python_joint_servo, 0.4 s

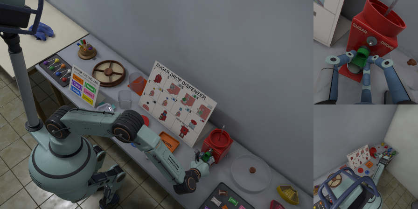R joints 72 55 76 85 70 -36, 363 -563 59, 88 9 -46, 8 -100 -5, 19, tips 0 -33 149, 6 7 146, -6 7 146. Torso joints 180. Base. Camera -263 -798 1324, 44 41 -80, 69 -72 1
arm.servo_j([1.263, 0.962, 1.324, 1.478, 1.219, -0.635])
arm.gripper.move(0.019)
arm.move_thumb(0.000, -0.033, 0.149)
arm.move_index(0.006, 0.007, 0.146)
arm.move_middle(-0.006, 0.007, 0.146)
torso.move(0.180)
base.move(0.000, 0.000, 0.000)

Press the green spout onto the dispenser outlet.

arm.servo_j([1.253, 0.963, 1.318, 1.484, 1.210, -0.635])
arm.gripper.move(0.004)
arm.move_thumb(0.000, -0.001, 0.135)
arm.move_index(-0.005, -0.015, 0.133)
arm.move_middle(0.005, -0.015, 0.133)
